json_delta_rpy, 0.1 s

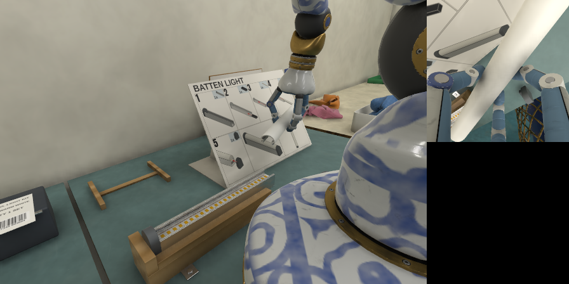R 141 -399 149, 14 -10 -99, -93 33 -16, 36, tips 0 -28 147, 21 14 146, -21 14 146. Base. Camera 218 228 351, 19 -90 -38, -98 -19 -5

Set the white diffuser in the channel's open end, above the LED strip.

{"arm": {"position": {"x": -10.1, "y": -5.9, "z": -17.3}, "rotation": {"roll": 1.7, "pitch": 1.2, "yaw": -4.7}, "grip": 0.15}}
